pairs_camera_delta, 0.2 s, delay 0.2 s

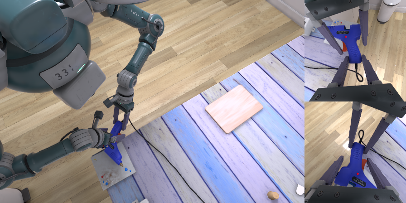R -163 135 822, 26 6 96, 93 27 -27, 75. L -141 99 835, -22 78 58, -79 -49 37, 40. Camera 865, -3 -44 -90

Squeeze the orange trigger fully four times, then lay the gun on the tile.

R: position x=+0 y=+0 z=+0 rotation rx=-0.2 ry=-0.3 rz=+0.2 grip=-47 | L: position x=+0 y=+0 z=+0 rotation rx=-0.2 ry=-0.1 rz=+0.1 grip=-9
